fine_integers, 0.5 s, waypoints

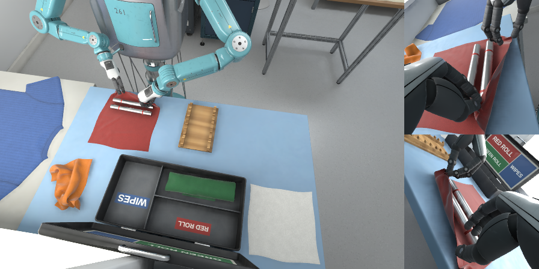R 296 -71 892, 22 13 -97, 83 50 26, 29, tips 15 25 125, 21 69 125, 4 69 125. L 357 91 903, -24 -6 -97, -50 87 7, 0, tips 14 -45 121, 20 -53 124, 3 -53 123. Base. Camera 894 385 1683, -46 -4 -89, -14 99 3
29560,-7147,89195,14676,26083,3410,2859,1486,2518,12470,2143,6873,12526,380,6881,12527,35707,9147,90329,7557,-27904,-62,0,1386,-4549,12147,2036,-5273,12406,307,-5258,12319,0,0,0

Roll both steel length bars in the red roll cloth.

29517,-6147,88009,16687,23924,4168,2933,1488,2435,12472,2138,6803,12521,388,6718,12518,35714,9149,90328,7563,-27904,-65,0,1895,-6855,10923,1981,-3545,11532,464,-4606,11976,10,52,2
